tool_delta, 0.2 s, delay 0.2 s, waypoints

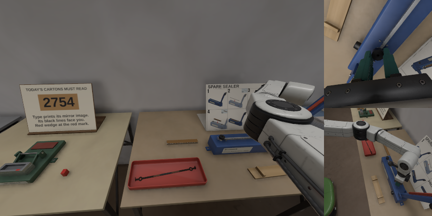R 534 407 393, 0 100 0, -74 0 67, 25. Base. Camera 513, 0 54 84, 100 0 0

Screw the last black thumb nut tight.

R500500500500500537475 B500501500
